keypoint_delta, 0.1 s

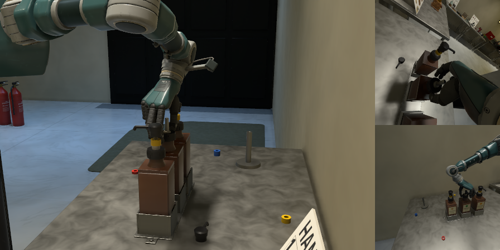R -57 305 1020, 0 100 0, -49 0 -87, 49, tips 15 15 124, 24 78 125, 6 79 125, -10 41 65, -22 40 59. Base. Camera 506, 0 27 96, 100 0 0

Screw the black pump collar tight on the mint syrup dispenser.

R500500500467499505535499497t500500500i500500500m500501500r500500500l500500499 B500500500
